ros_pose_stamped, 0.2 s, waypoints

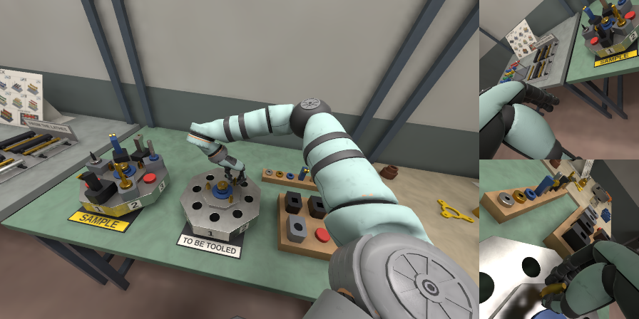R 462 -301 959, -4 -3 -100, -68 -74 5, 8, tips 11 28 104, 20 48 106, 5 50 105. L 270 330 1201, 0 0 -100, -100 0 0, 81, tips 13 10 103, 18 -89 104, 3 -90 105. Base. Head -36 31. Camera 141 -51 1368, 62 -50 -61, -58 -81 8
right_pose: {position: {x: 0.4618, y: -0.3007, z: 0.9592}, orientation: {x: 0.932, y: -0.363, z: -0.011, w: 0.021}}
right_gripper: {position: 0.0085}
right_thumb: {thumb_x: 0.0110, thumb_y: 0.0282, thumb_z: 0.1045}
right_index: {index_x: 0.0198, index_y: 0.0484, index_z: 0.1059}
right_middle: {middle_x: 0.0047, middle_y: 0.0502, middle_z: 0.1051}
left_pose: {position: {x: 0.2703, y: 0.3301, z: 1.2010}, orientation: {x: 0.707, y: -0.707, z: -0.001, w: 0.001}}
left_gripper: {position: 0.0806}
left_thumb: {thumb_x: 0.0127, thumb_y: 0.0103, thumb_z: 0.1033}
left_index: {index_x: 0.0178, index_y: -0.0890, index_z: 0.1043}
left_middle: {middle_x: 0.0034, middle_y: -0.0895, middle_z: 0.1053}
base: {forward: 0.0000, left: 0.0000, turn_left: 0.000}
head: {pan: -0.623, tilt: 0.543}

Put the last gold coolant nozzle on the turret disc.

right_pose: {position: {x: 0.4621, y: -0.3012, z: 0.9549}, orientation: {x: 0.932, y: -0.363, z: -0.011, w: 0.019}}
right_gripper: {position: 0.0000}
right_thumb: {thumb_x: 0.0128, thumb_y: 0.0393, thumb_z: 0.1009}
right_index: {index_x: 0.0188, index_y: 0.0422, index_z: 0.1036}
right_middle: {middle_x: 0.0051, middle_y: 0.0460, middle_z: 0.1033}
left_pose: {position: {x: 0.2701, y: 0.3297, z: 1.2012}, orientation: {x: 0.707, y: -0.707, z: -0.001, w: 0.000}}
base: {forward: -0.0001, left: -0.0001, turn_left: -0.001}
